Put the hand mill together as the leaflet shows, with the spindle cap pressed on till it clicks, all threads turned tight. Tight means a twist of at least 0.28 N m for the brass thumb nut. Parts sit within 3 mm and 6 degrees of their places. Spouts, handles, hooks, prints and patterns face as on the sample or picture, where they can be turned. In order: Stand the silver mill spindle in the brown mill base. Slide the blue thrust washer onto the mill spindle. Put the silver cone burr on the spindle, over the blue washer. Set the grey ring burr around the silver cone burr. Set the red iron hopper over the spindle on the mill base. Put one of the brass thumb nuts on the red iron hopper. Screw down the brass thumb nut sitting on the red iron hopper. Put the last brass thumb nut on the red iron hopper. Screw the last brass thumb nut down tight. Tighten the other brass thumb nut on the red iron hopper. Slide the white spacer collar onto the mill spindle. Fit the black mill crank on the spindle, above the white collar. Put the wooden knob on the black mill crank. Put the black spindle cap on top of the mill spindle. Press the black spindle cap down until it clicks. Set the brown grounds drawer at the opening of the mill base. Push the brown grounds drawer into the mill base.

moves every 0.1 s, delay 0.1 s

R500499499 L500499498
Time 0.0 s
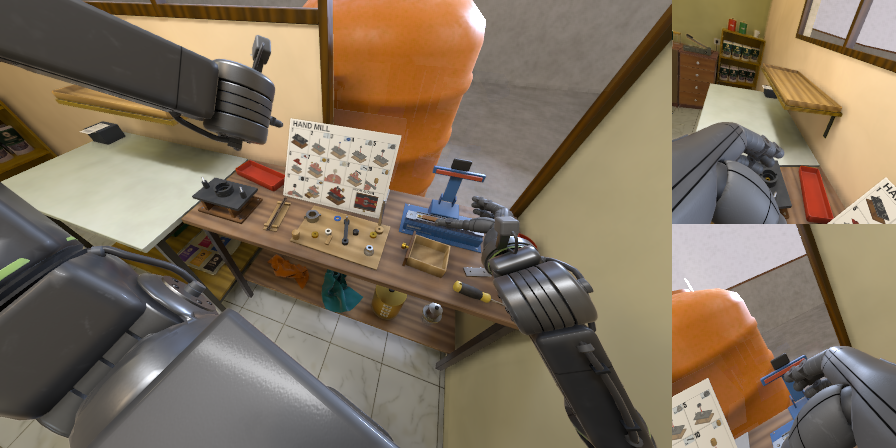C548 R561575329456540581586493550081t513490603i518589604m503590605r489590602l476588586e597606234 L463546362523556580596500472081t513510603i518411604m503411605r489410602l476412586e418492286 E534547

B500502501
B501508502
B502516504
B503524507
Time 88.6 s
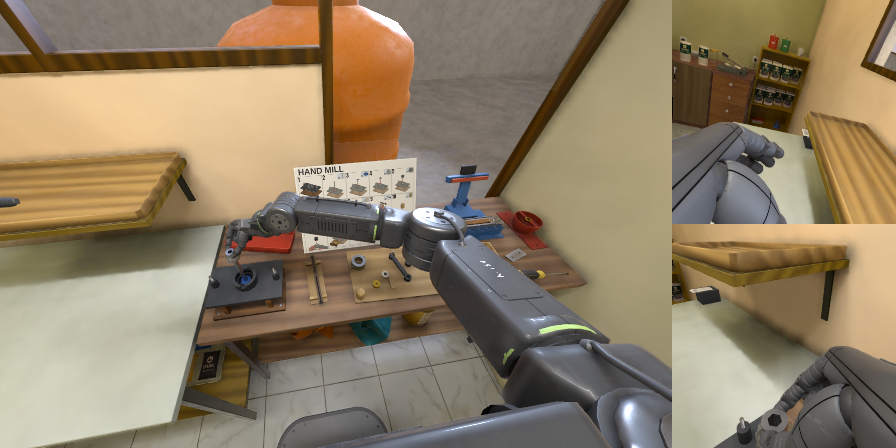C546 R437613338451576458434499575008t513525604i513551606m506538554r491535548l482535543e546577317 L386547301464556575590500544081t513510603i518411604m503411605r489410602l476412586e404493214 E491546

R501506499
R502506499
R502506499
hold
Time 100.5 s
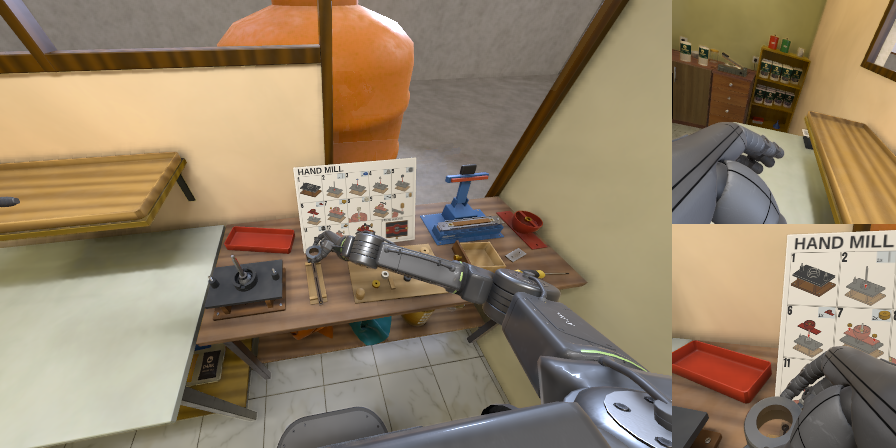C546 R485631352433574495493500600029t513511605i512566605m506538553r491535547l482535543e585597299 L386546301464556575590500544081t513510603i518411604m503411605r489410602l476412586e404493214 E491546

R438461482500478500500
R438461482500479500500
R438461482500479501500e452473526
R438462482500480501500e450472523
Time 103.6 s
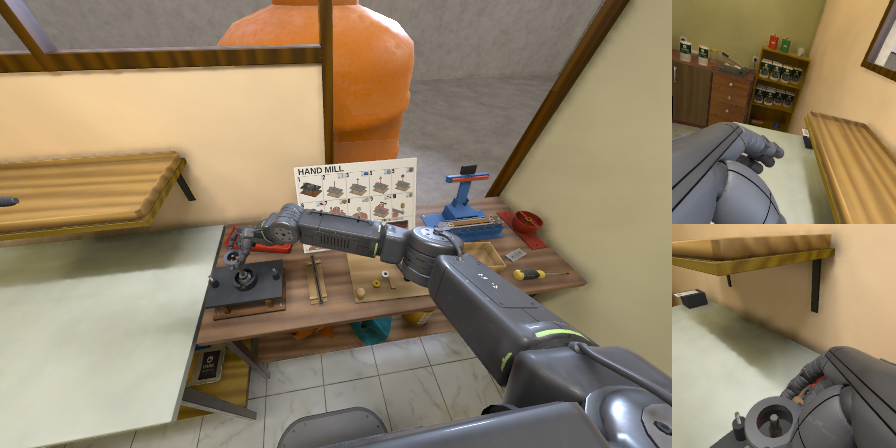C546 R437619338446574460440500580029t513511605i512567605m506538553r492536547l482535543e547585313 L386546301464556575590500544081t513510603i518411604m503411605r489410602l476412586e404493214 E491546

R501535498
R501532499
R501527499
R502519499500500500500t500516498
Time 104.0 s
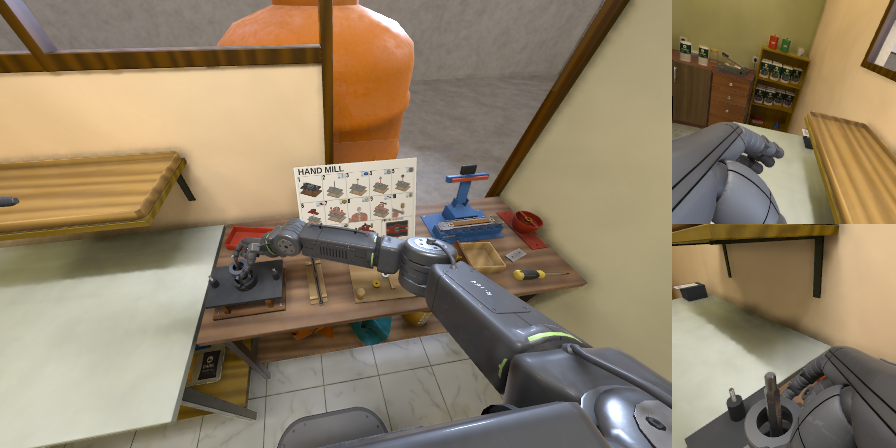C546 R437630337446573459440500580029t513511605i512567605m506538553r492536547l482535543e546590311 L386546301464556575590500544081t513510603i518411604m503411605r489410602l476412586e404493214 E491546

R502511499
R502505499
hold
hold
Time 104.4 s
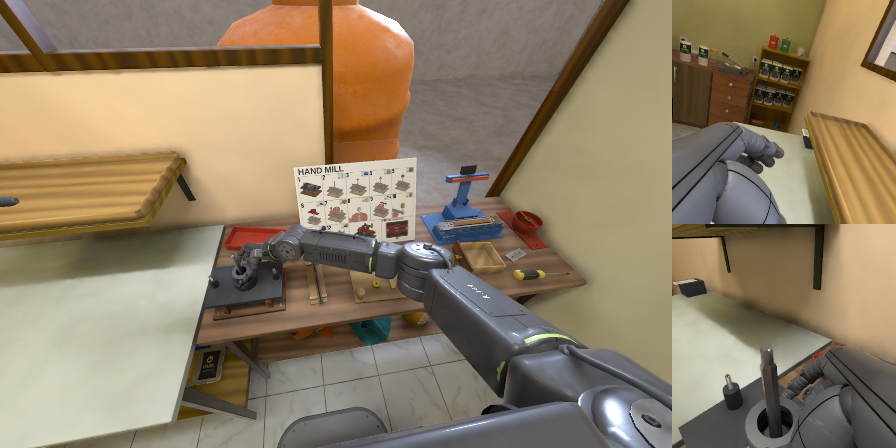C546 R437634338446573459440500580029t512511605i512566605m506538553r492536547l482535543e545592310 L386546301464556575590500544081t513510603i518411604m503411605r489410602l476412586e404493214 E491546

hold
hold
R501498499
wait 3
R500500499500500501500
R501501499
R501503498
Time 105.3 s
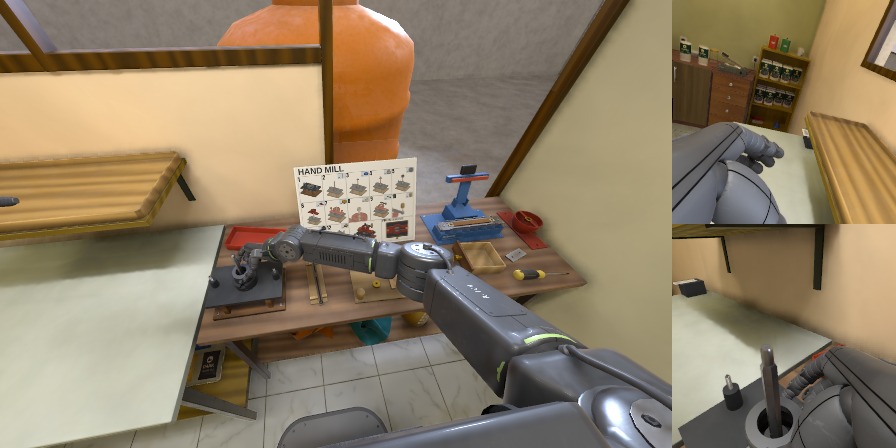C546 R437635338445573459440499580029t512511605i512566605m506538553r492536547l482535543e545592309 L386546301464556575590500544081t513510603i518411604m503411605r489410602l476412586e404493214 E491546

R501504499t503517498
R501505499
R501505499
R501505498
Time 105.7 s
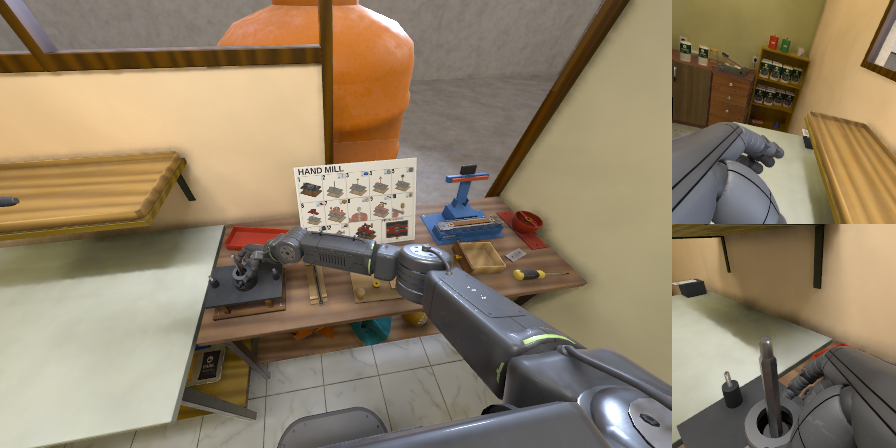C546 R437636338445573459440499580029t513510605i512566605m506538553r492536547l482535543e544593309 L386546301464556575590500544081t513510603i518411604m503411605r489410602l476412586e404493214 E491546

R501505498
R501505499
R501504499
Rt501517497i502485498
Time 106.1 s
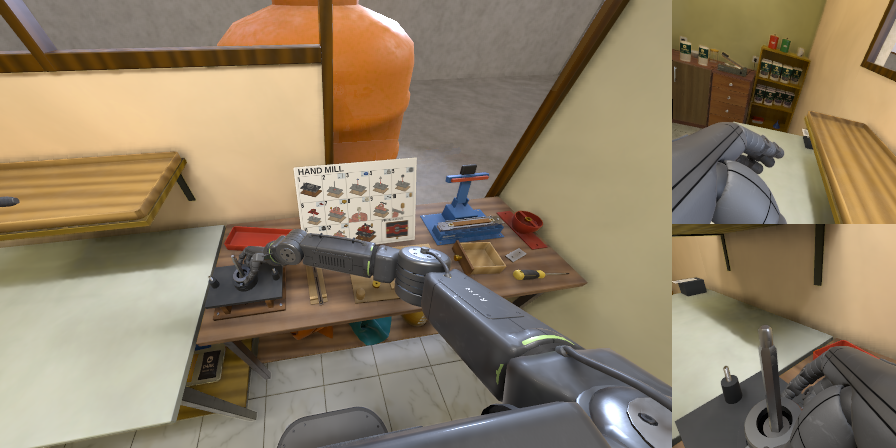C546 R437638337445573459440499580029t513511605i512566605m506538553r492536547l482535543e544593308 L386546301464556575590500544081t513510603i518411604m503411605r489410602l476412586e404493214 E491546

hold
hold
R501499499
hold
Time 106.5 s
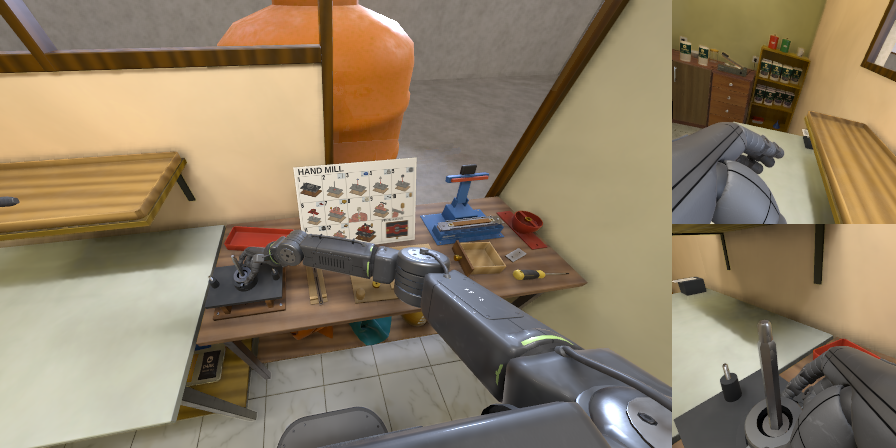C546 R437639337445573459440499580029t513511605i512567605m506538553r492536547l482535543e543594308 L386546301464556575590500544081t513510603i518411604m503411605r489410602l476412586e404493214 E491546

hold
Rt500508499i501492499
Rt499500500i500500501
R501498499t500499500i500501500
Rt500499500i500501500
Rt500498500i500502499
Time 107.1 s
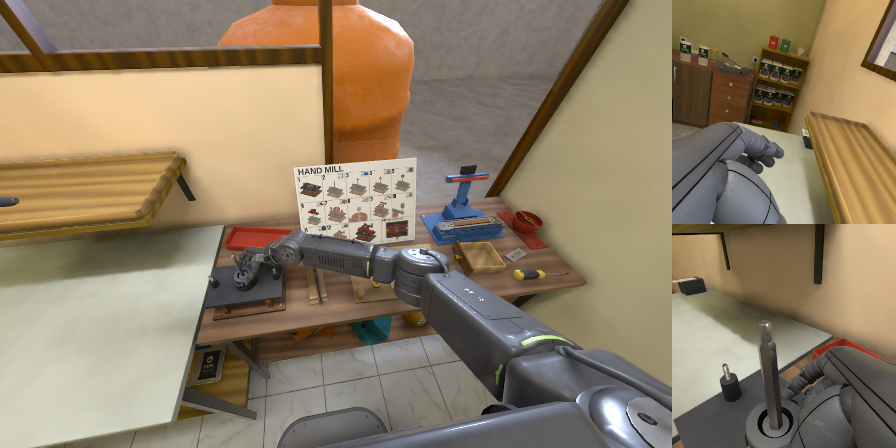C546 R437639337445573459440499580031t512509604i512568606m506538553r492536547l482535543e543594308 L386546301464556575590500544081t513510603i518411604m503411605r489410602l476412586e404493214 E491546

Rt500497500i500503500
Rt500495500i500506500m500499503r500499503l500499503
Rm500500505
Rm500500505r500498506l500498505
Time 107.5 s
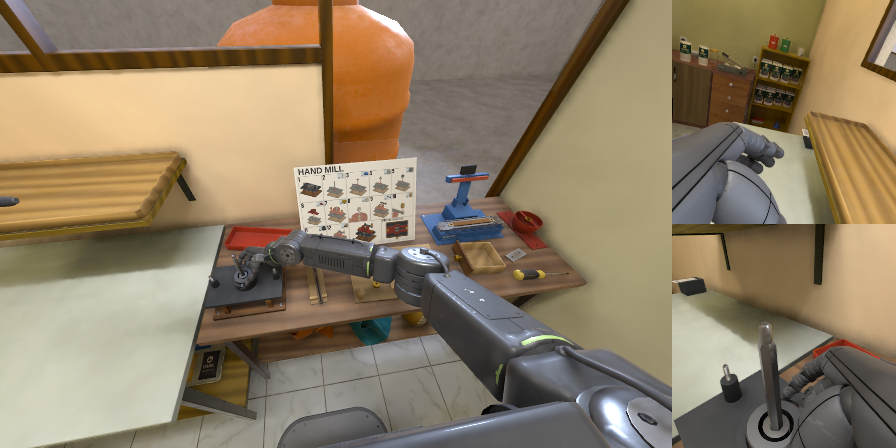C546 R437638338445573459440499580037t512506605i512573605m506537554r492535548l482534544e544594308 L386546301464556575590500544081t513510603i518411604m503411605r489410602l476412586e404493214 E491546

Rt500499500m500500505r500500503l500499503
R501495499m500499504r500500503l500500503
R502488499m500499504r500500502l501500501
R504477501l501500501
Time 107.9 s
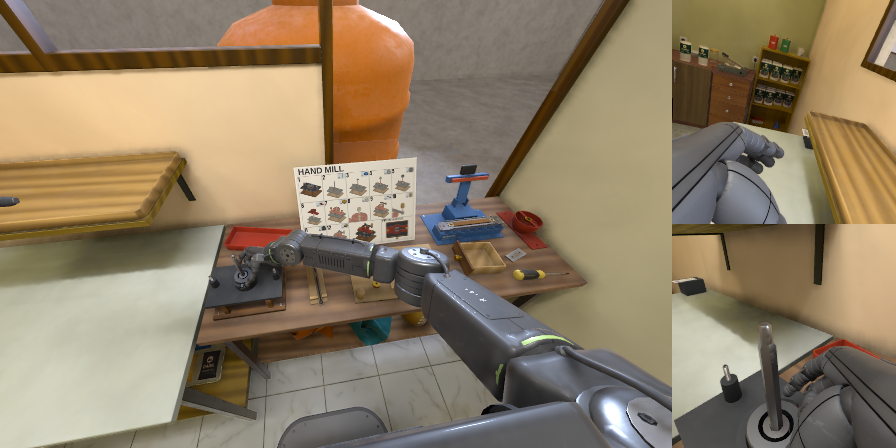C546 R437637338445573459440499580039t512504604i512575605m506537561r492535553l482533548e544593309 L386546301464556575590500544081t513510603i518411604m503411605r489410602l476412586e404493214 E491546

R508468504r500500502l500500501
R516464510r500500501l500500501
R522467515l500500501e521481512
R523475515r500499501e519485509
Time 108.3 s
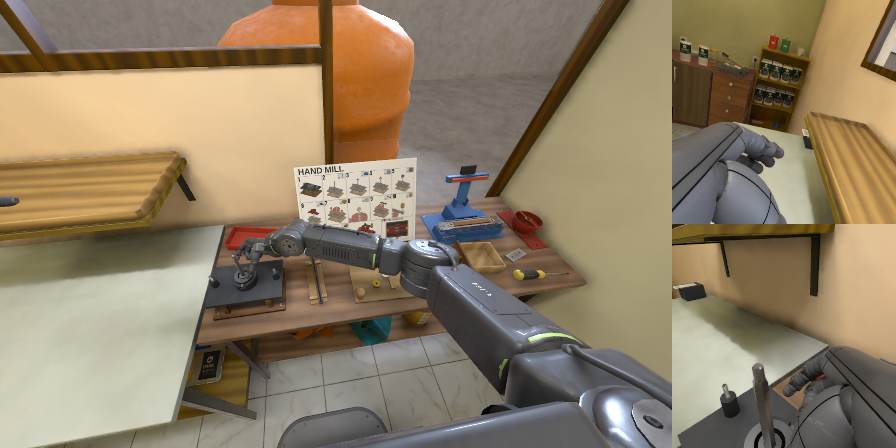C546 R440628340445573459440499580039t512504604i512575605m506536562r492534555l482533549e548589312 L386546301464556575590500544081t513510603i518411604m503411605r489410602l476412586e404493214 E491546

R519482512
R512490506
hold
hold
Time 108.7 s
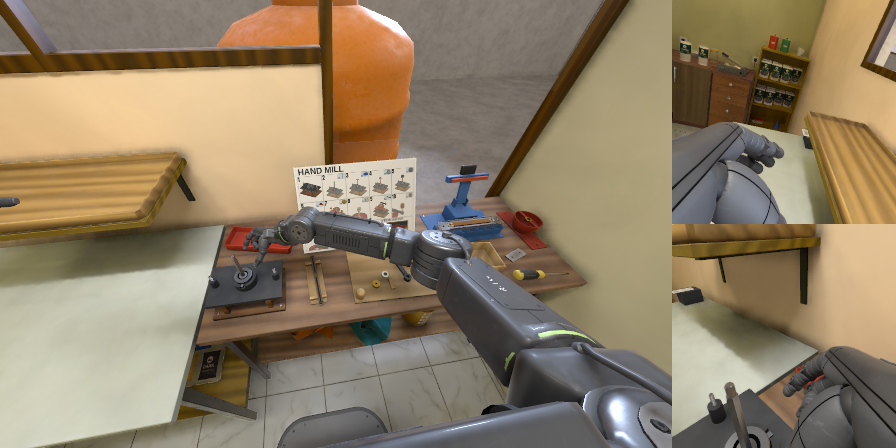C546 R445624343445573459440499580039t512504604i512575605m506536562r492534556l482533550e552587313 L386546301464556575590500544081t513510603i518411604m503411605r489410602l476412586e404493214 E491546

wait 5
R501500499
hold
hold
hold
hold
B501494500
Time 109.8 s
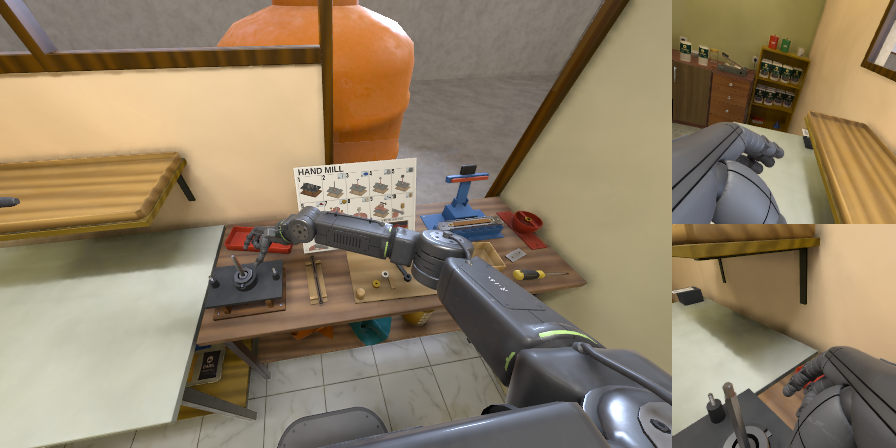C546 R445624343445573459440499580039t512504604i512575605m506536562r492534556l482533550e552587313 L386547301464556575590500544081t513510603i518411604m503411605r489410602l476412586e404493214 E491546

B502482500
B503468500
B504457500
B505447500
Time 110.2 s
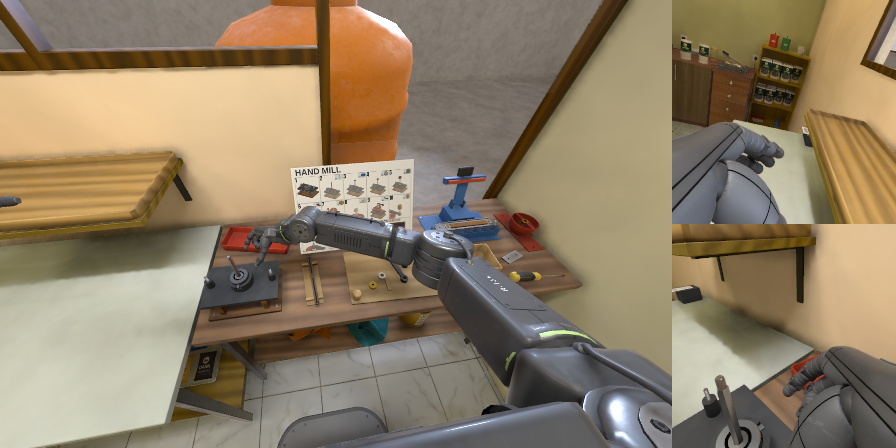C546 R446624344446573459440500580039t512504604i512575605m506536562r492534556l482533550e555587314 L387547302464556575590499544081t513510603i518411604m503411605r489410602l476412586e407492215 E491546

B506439500
R500499499 B506434500
B506433500
B506434500
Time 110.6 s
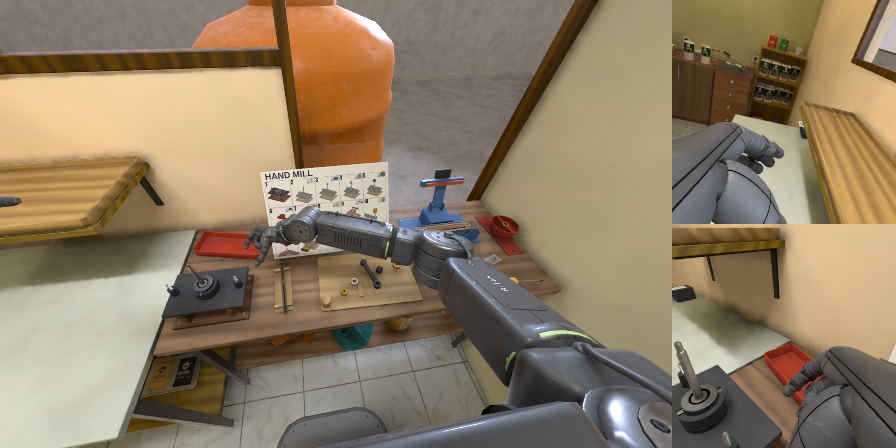C546 R445624344445573459440499580039t512504604i512575605m506536562r492534556l482533550e553587313 L386546302464556575590500544081t513510603i518411604m503411605r489410602l476412586e405492215 E491546

B506437500
B505443500
B504452500
B504464500
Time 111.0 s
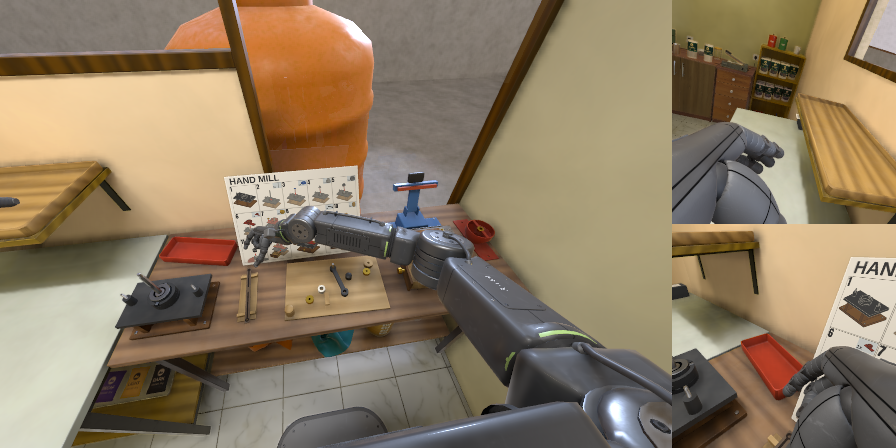C546 R444624343445573459440499580039t512504604i512575605m506536562r492534556l482533550e553587313 L386546301463556575590500544081t513510603i518411604m503411605r489410602l476412586e405493215 E491546

B503476500
B501489500
hold
hold
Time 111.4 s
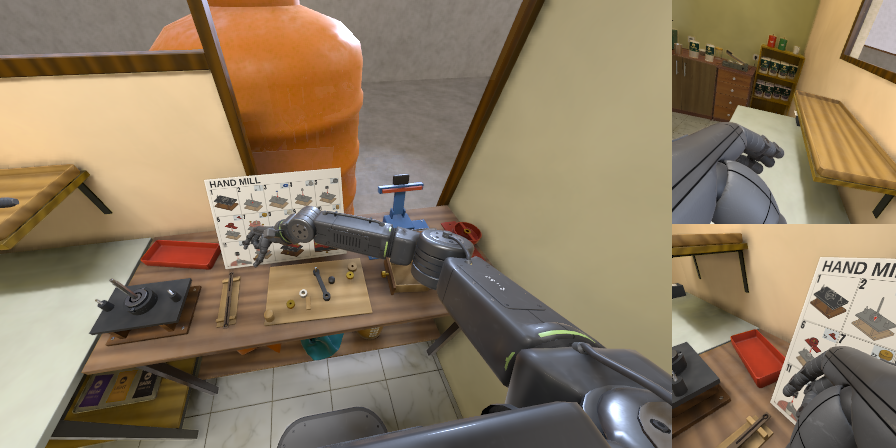C546 R444624343445573459440499580039t512504604i512575605m506536562r492534556l482533550e551587312 L386546301463556574590500544081t513510603i518411604m503411605r489410602l476412586e403493214 E491546

hold
hold
hold
hold
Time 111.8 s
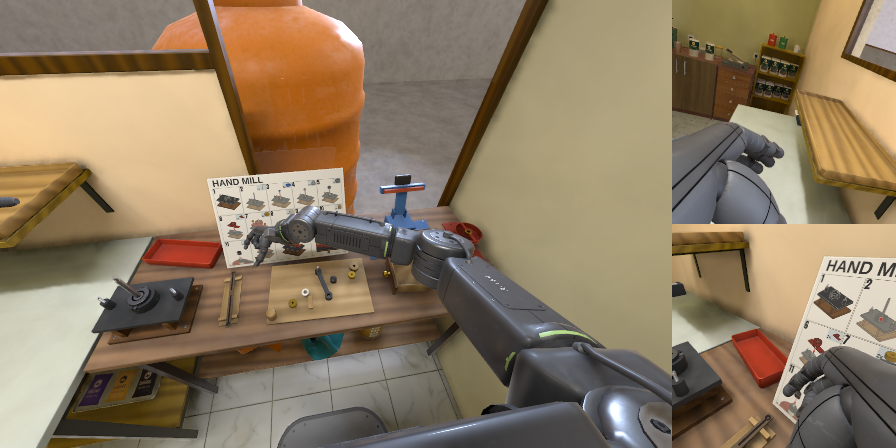C546 R445624344445573459440499580039t512504604i512575605m506536562r492534556l482533550e553587313 L386547302464556575590500544081t513510603i518411604m503411605r489410602l476412586e405493215 E491546

hold
hold
hold
hold
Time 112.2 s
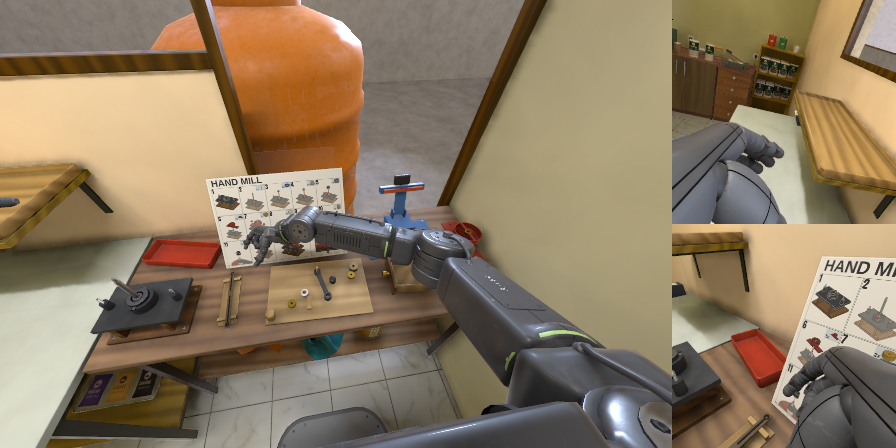C546 R445624343445573459440499580039t512504604i512575605m506536562r492534556l482533550e552587313 L386547301464556575590500544081t513510603i518411604m503411605r489410602l476412586e404493214 E491546

hold
R509500501500502500500t500502500i500498500
R518501503500504499500t500507500i500492500
R534503506500509498500t500504500i500496500
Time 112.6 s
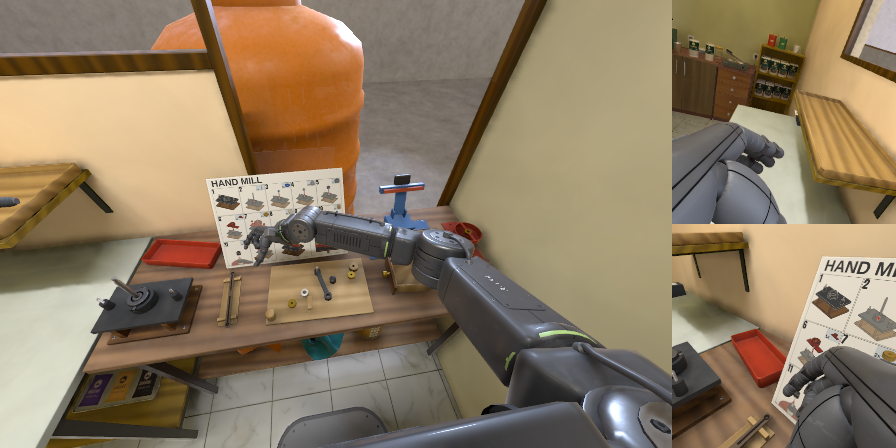C546 R446624344445573460440499580038t512505604i512574605m506536562r492534556l482533550e554587313 L386547301464556575590500544081t513510603i518411604m503411605r489410602l476412586e404493214 E491546

R549504509499512497500t500512499i501488499m500500499r500500499
R562505512499516497500t501500500i500498500m499500500r500501500
R570506513499518496500t500503500i500496500r500501500
R573507514499520496500t500505500i500494500r499500500
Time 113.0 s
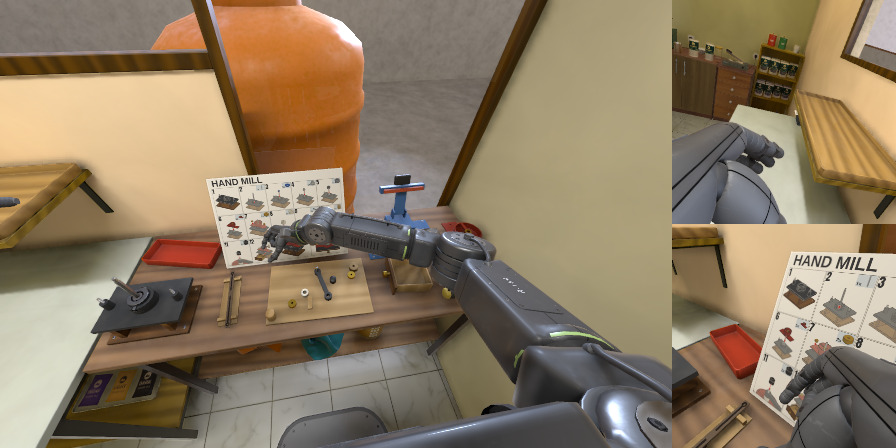C546 R458625347443574465449501586025t513513604i513564605m505536562r492534555l482533550e564588312 L386547301464556575590500544081t513510603i518411604m503411605r489410602l476412586e404493214 E491546

R574506514499520495500t501523495i503477494m500500498r500500498l500500499e555500482
R574507514498521495500t500502500i501500500m501500500r500499500l501500500e552497481
R574507515498521495500i500507501m500500501
R574507515498522495500i498513503r500500501l500500501
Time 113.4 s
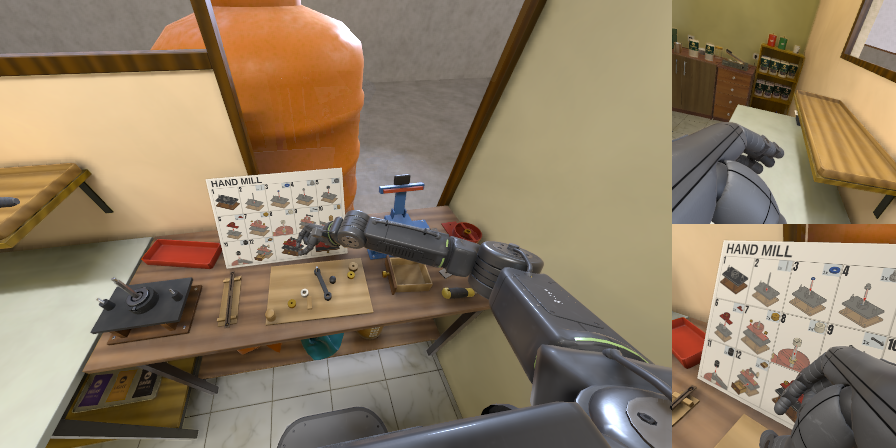C546 R480628352440577477469504595006t513525603i514551603m505536561r492534554l482533549e581589307 L386546301464556575590500544081t513510603i518411604m503411605r489410602l476412586e404493214 E491546

R575507515498522495500
R574506515499522495500
R574507515499522495500
R573507514499523494500e533490477
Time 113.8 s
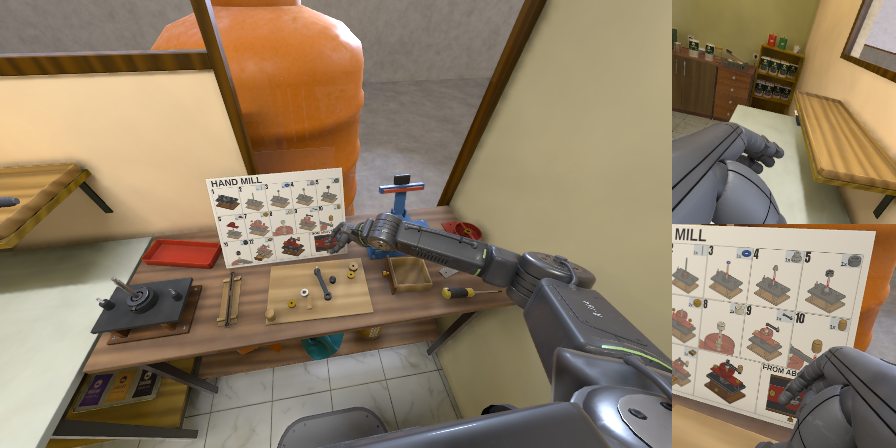C546 R502630357440579490492507599023t513515604i513564606m505536563r492534555l482533550e595587299 L386546302464556575590500544081t513510603i518411604m503411605r489410602l476412586e404493214 E491546

R573507514498523494500e530488479
R573506515498523494500e527488480
R574507515498523494500e525488481
R574507515499523494500e522489482
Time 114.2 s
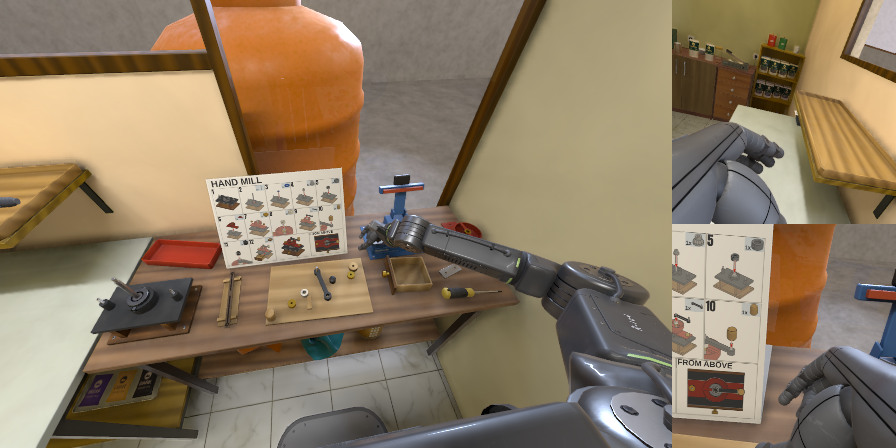C546 R525632362444583502517509598023t513515604i513564606m505536563r492534555l482533550e605584292 L386547302464556575590500544081t513510603i518411604m503411605r489410602l476412586e404493215 E491546

R573507515499523494500e519489483
R573507515499523495500e516490485
R572507515499523495500e513491487
R573506515499523495500e511492489
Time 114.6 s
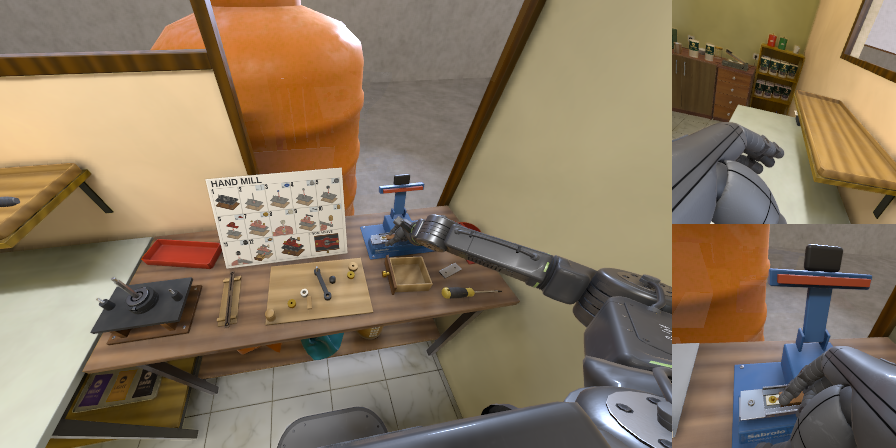C546 R550635368452586515543508590023t513515604i513564606m505536563r492534555l482533550e613580285 L386546302464556575590500544081t513510603i518411604m503411605r489410602l476412586e404493215 E491546

R572506515499523494500e509492492
R572507515499523494500
R572507516499522494500
R572507516499522495500
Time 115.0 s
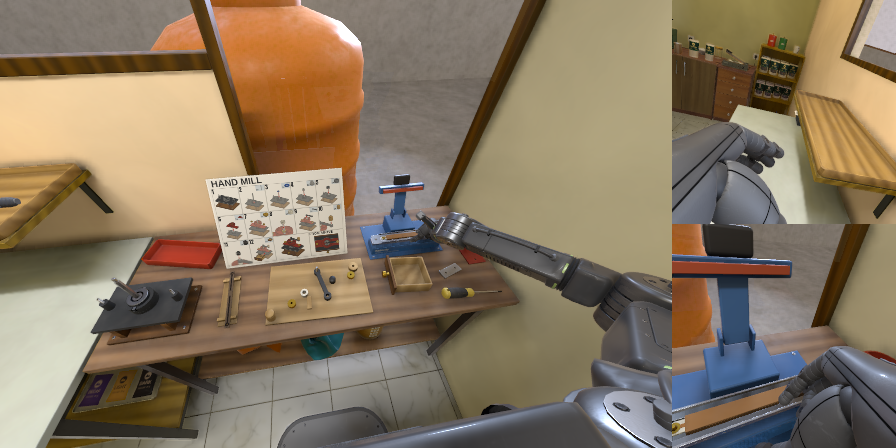C546 R570637373460589524562507578023t513515604i513564606m505536563r492534555l482533550e615578283 L386546302464556575590500544081t513510603i518411604m503411605r489410602l476412586e404493215 E491546

R572507515499522495500
R572506515499521495500
R572506515499521495500
R569506515499519495500
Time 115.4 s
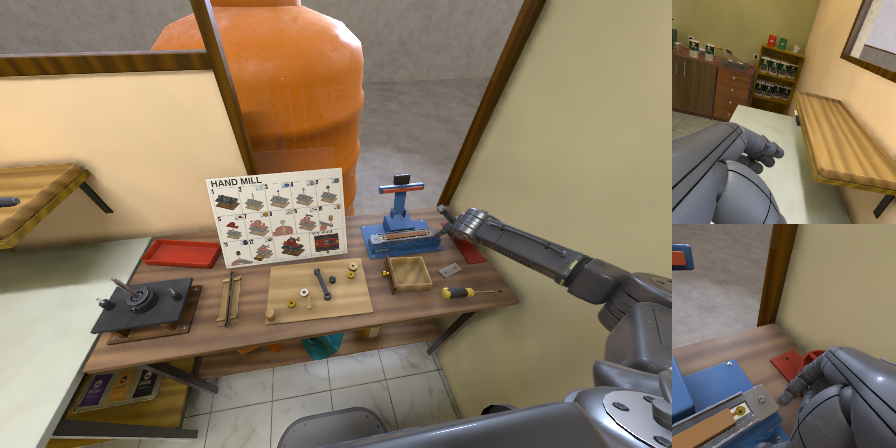C546 R593640378471591530578504562023t513515604i513564606m505536563r492534555l482533550e615578283 L386546302464556575590500544081t513510603i518411604m503411605r489410602l476412586e404493215 E491546

R564506514499518495500
R552505511499515496500
R538503508499511497500e491502512
R523501505
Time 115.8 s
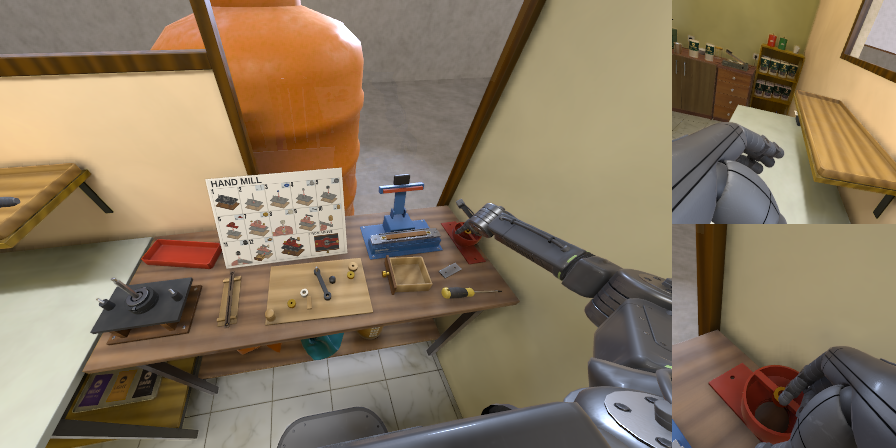C546 R614642383481592534589501546023t513515604i513564606m505536563r492534555l482533550e613579285 L386546302464556575590500544081t513510603i518411604m503411605r489410602l476412586e404493215 E491546

R511500502
R503500500500501499500
hold
hold
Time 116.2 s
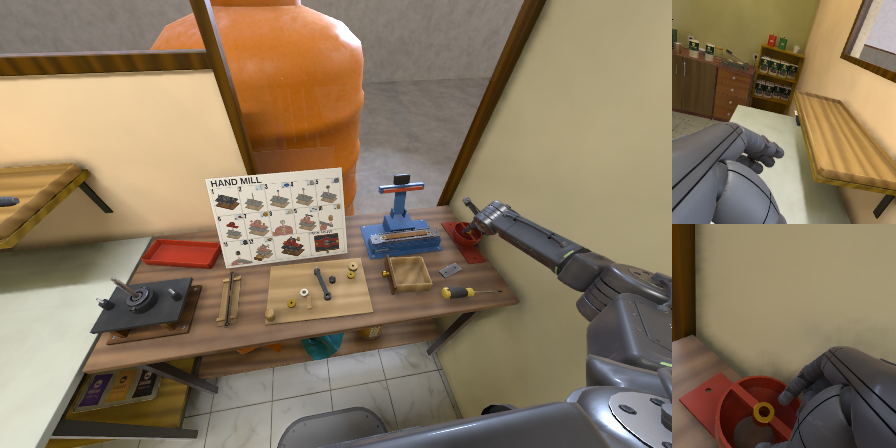C546 R620642385484593534591500541023t513515604i513564606m505536563r492534555l482533550e612579287 L386546302464556575590500544081t513510603i518411604m503411605r489410602l476412586e404493214 E491546

hold
hold
R499498499
R498498499
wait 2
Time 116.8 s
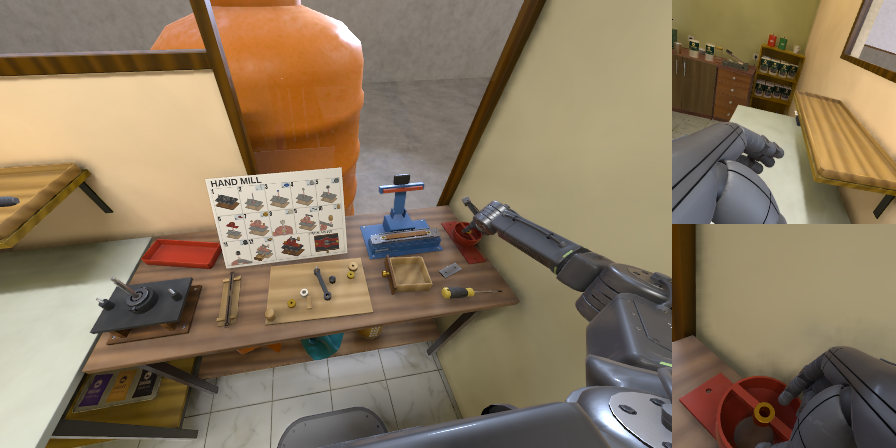C546 R619642385485593534591500541023t513515604i513564606m505536563r492534555l482533550e611579287 L386546302464556575590500544081t513510603i518411604m503411605r489410602l476412586e404493215 E491546

hold
R502502502
R505505505
R510510511
R513515515
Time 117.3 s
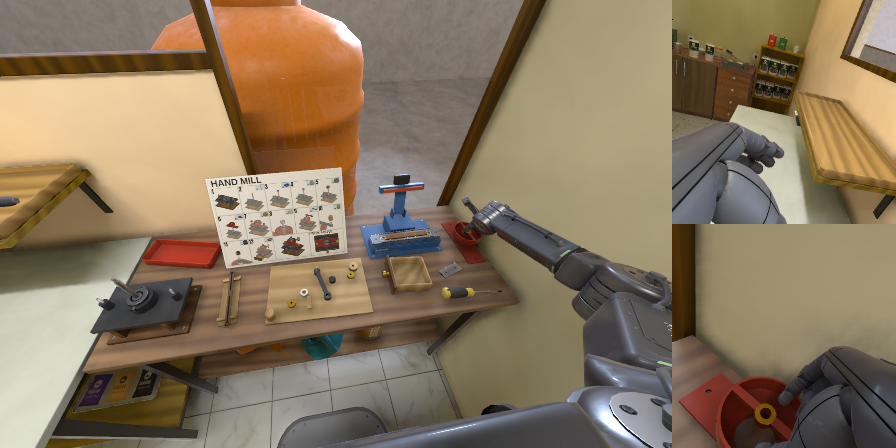C546 R620643386485593534591500541023t513515604i513564606m505536563r492534555l482533550e611580288 L386546302464556575590500544081t513510603i518411604m503411605r489410602l476412586e404493215 E491546

R513520513
R509522509
R505519504
R502516501
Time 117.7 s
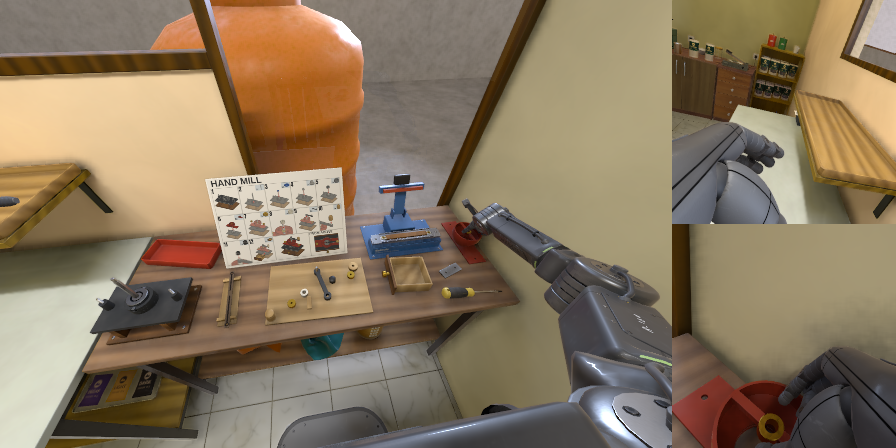C546 R624649390484593534591501541023t513515604i513564606m505536563r492534555l482533550e605583293 L386546302464556575590500544081t513510603i518411604m503411605r489410602l476412586e404493214 E491546

hold
R500505499
hold
hold
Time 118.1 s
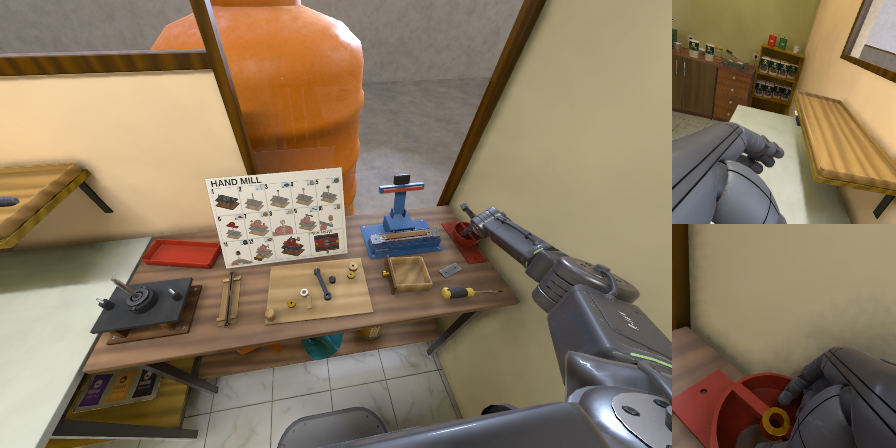C546 R624653390485593534591500541023t513515604i513564606m505536563r492534555l482533550e602585295 L386546301464556575590500544081t513510603i518411604m503411605r489410602l476412586e404493214 E491546

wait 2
Rt500505500i500493499
hold
Rt500505500i500494500
Rt500504500i500496500
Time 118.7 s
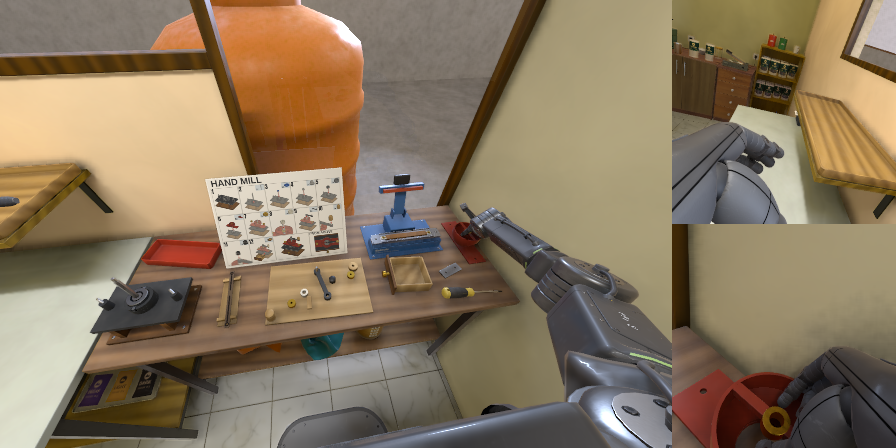C546 R624653390485593534591500541017t513518604i513560605m505536563r492534555l482533550e602585295 L386546302464556575590500544081t513510603i518411604m503411605r489410602l476412586e404493214 E491546

Rt500504500i500496500
Rt500504500i500494500
Rt500499500
Ri501495500
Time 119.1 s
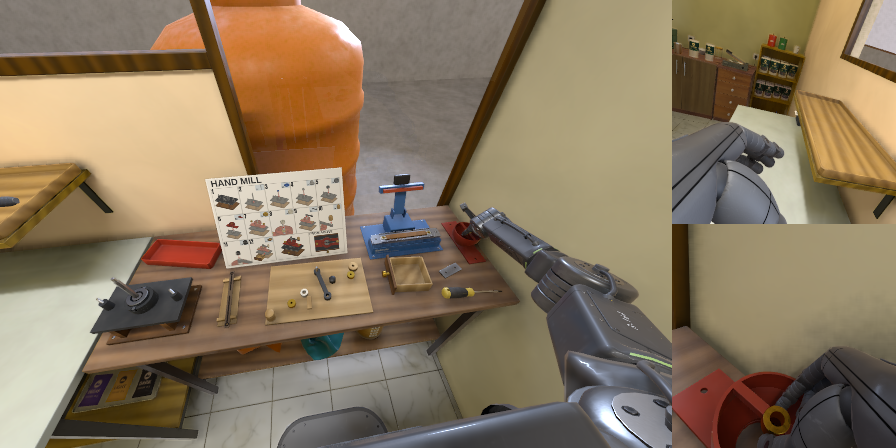C546 R624653390485593534591500541011t513522605i513555605m505536562r492534555l482533550e602585295 L386546302464556575590500544081t513510603i518411604m503411605r489410602l476412586e404493214 E491546

Rt500504499i500496499
Rt501512498i502491497m500500498r500500498l501500498
Rt501518495i502486494m500500497
Rt501517495i502485494r500500497
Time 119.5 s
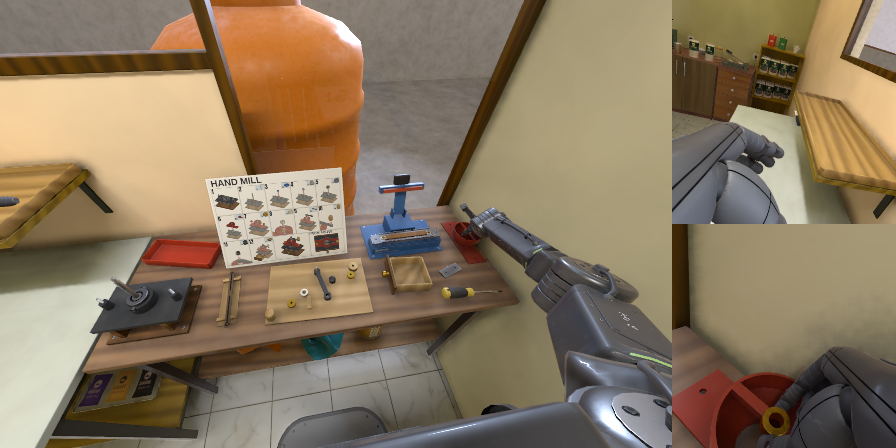C546 R624653390485593534591500541009t513522605i513552605m505536562r492534555l482533549e602585295 L386546302464556575590500544081t513510603i518411604m503411605r489410602l476412586e404493214 E491546

Rt501517495i502484494m500500497l500500498
Rr500500498
Rt502517495m500500497r500500498l500500498
Rr500500498l501500498
hold
Rm500500497r500500498l500501498
hold
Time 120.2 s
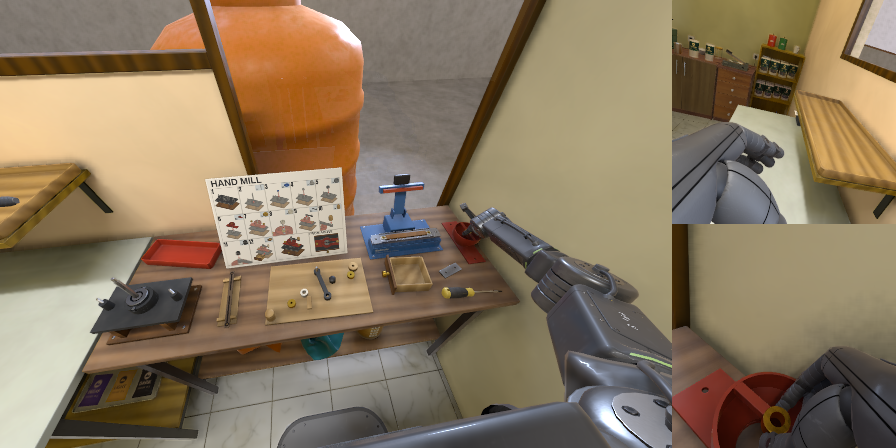C546 R624653390485593534591500541008t512523604i513551605m505537557r492534550l483533545e602585295 L386546302464556575590500544081t513510603i518411604m503411605r489410602l476412586e404493214 E491546

R499497499
R499493498m500501498r500501498l500501499
R498486498
R497477496
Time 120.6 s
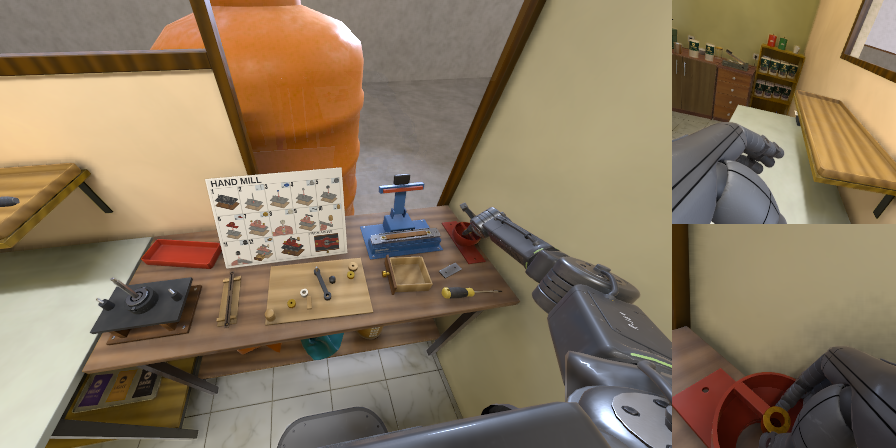C546 R624652390485593534591500541009t512523604i513552605m505537553r492534548l482535544e602585294 L386546301464556575590500544081t513510603i518411604m503411605r489410602l476412586e404493214 E491546

R494465494
R490454490501498500500
R485447483501495500500r500501499l500500499e533471477
R477443475500489500500e536468470
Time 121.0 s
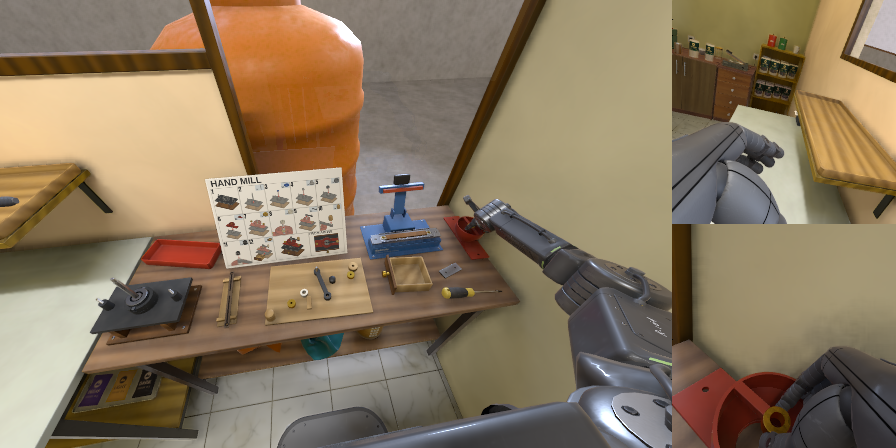C546 R622642388485593535591500541009t512523604i513552605m505538553r492534548l482535543e607581291 L386546301464556575590500544081t513510603i518411604m503411605r489410602l476412586e404493214 E491546

R470445466500484500500e537465464
R463450460499479500500e534465461
R458456458500476500500
R453462460499474500500
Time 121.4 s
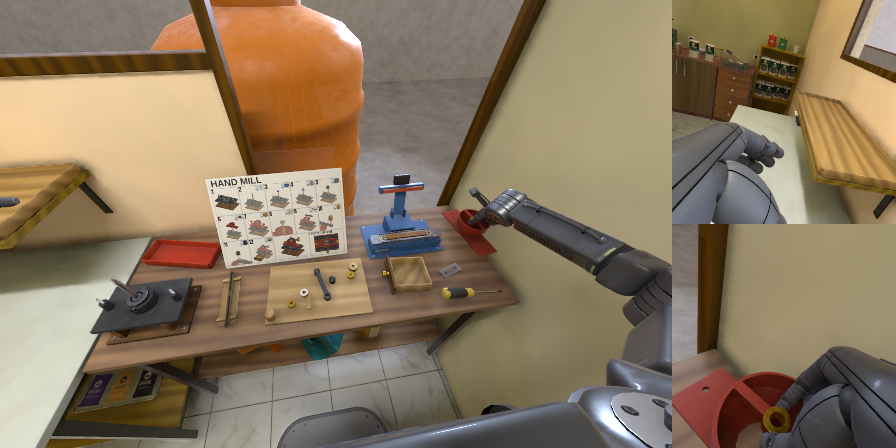C546 R613626379480593532583499555009t512523604i513552605m505538553r492535547l482535543e618572281 L386546301463556575590500544081t513510603i518411604m503411605r489410602l476412586e403493214 E491546

R448468464499473501500
R444472470499473501500
R440477475500473501500
R438481480500473501500
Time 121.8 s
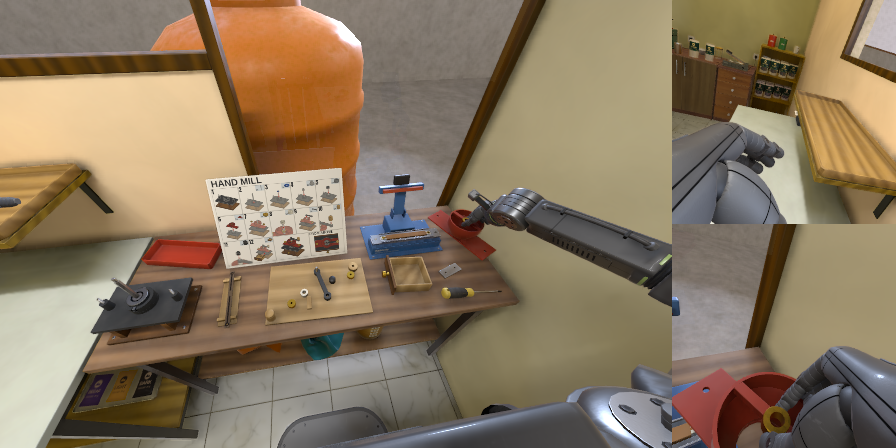C546 R598617369472593525566499576009t512523604i513552605m505538553r492535547l482535543e625563272 L386546302464556575590500544081t513510603i518411604m503411605r489410602l476412586e403493215 E491546

R436484484500473501500
R436486486500473500500
R435486488500473500500
R435487488500473500500
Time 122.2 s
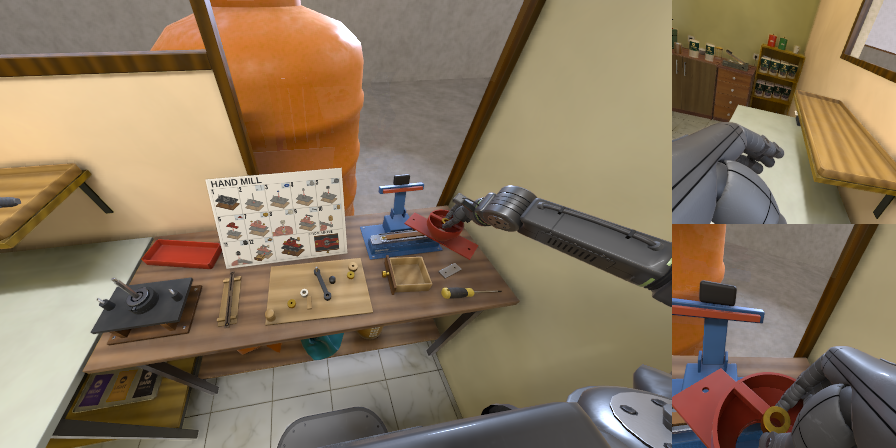C546 R578612364466593516542499591009t512523604i513552605m505538553r492535547l482535543e625562271 L386546302464556575590500544081t513510603i518411604m503411605r489410602l476412586e403493215 E491546

R436487488500473501500
R436487488500474501500
R436487488500474501500e486510524
R436487488500474500500e484509527
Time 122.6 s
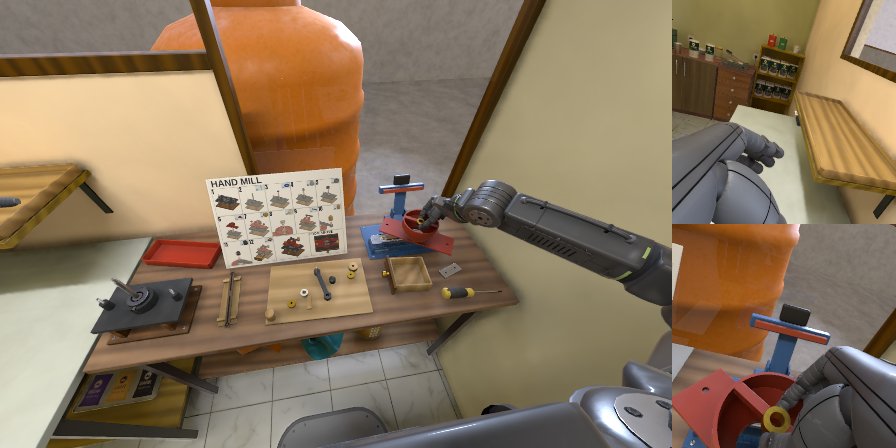C546 R559609360463593506515500599009t512523604i513552605m505538553r492535547l482535543e622566276 L386546302464556575590500544081t513510603i518411604m503411605r489410602l476412586e404493215 E491546

R436487488500474500500
R436487488500474500500
R438487489500475501500
R441488489500476501500
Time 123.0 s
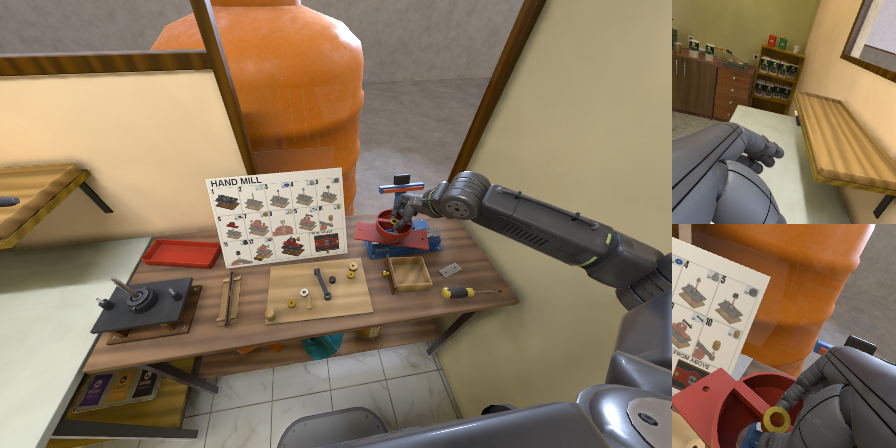C546 R539605356463593496488500599009t512523604i513552605m505538553r492535547l482535543e617568285 L386546302464556575590500544081t513510603i518411604m503411605r489410602l476412586e404493215 E491546

R447489490500479501500
R455490491500482500500
R465492493500487500500
R476494494500491500500
